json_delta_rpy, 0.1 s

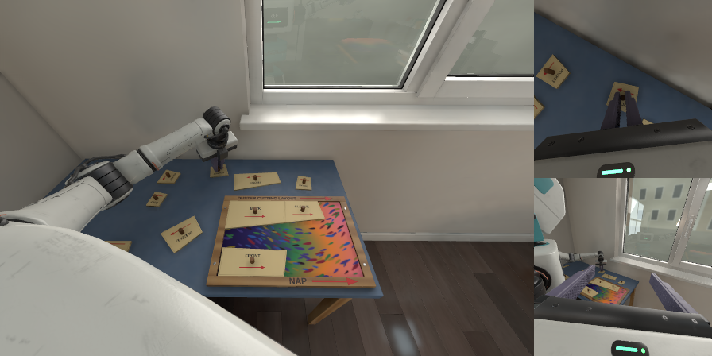R 254 -394 469, 58 80 -13, 80 -59 -8, 128. L 551 455 27, 16 32 -93, 90 -44 0, 12. Base. Head 26 46. Camera 142 35 533, 62 31 -72, 44 -90 0

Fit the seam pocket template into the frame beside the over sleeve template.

{"left": {"position": {"x": 0.0, "y": -0.3, "z": 9.1}, "grip": 0.00}}
